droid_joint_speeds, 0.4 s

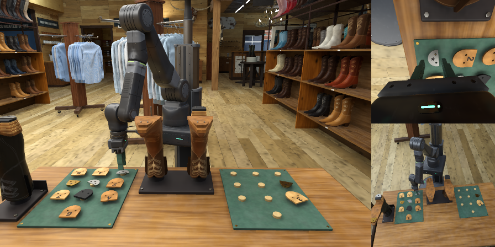R joints 8 50 107 10 20 -128, 440 -108 750, 5 5 -100, 94 35 7, 43. Torso joints 436. Base. Camera 1266 435 1209, -92 -29 -28, -30 95 -1

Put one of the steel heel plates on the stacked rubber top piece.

[-0.10, 0.09, -0.01, -0.40, 0.02, 0.41, 0.61, 0.000, 0.000, 0.000, 0.000]
